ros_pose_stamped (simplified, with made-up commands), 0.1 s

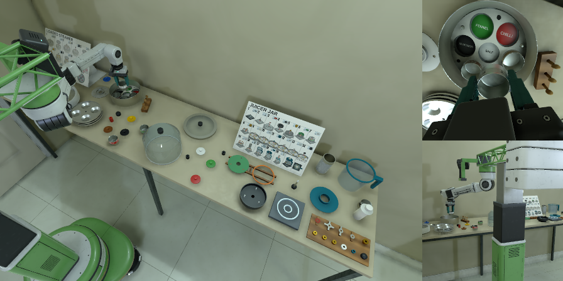R 900 234 952, -1 -1 -100, 45 -89 0, 53. Base. Camera 19 -814 1977, 56 25 -79, 45 -89 4
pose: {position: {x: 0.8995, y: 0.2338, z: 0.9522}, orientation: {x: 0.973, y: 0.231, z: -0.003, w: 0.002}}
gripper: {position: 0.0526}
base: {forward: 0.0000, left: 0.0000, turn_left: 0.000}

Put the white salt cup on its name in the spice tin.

pose: {position: {x: 0.9168, y: 0.2497, z: 0.9427}, orientation: {x: 0.968, y: 0.252, z: -0.001, w: -0.002}}
gripper: {position: 0.0402}
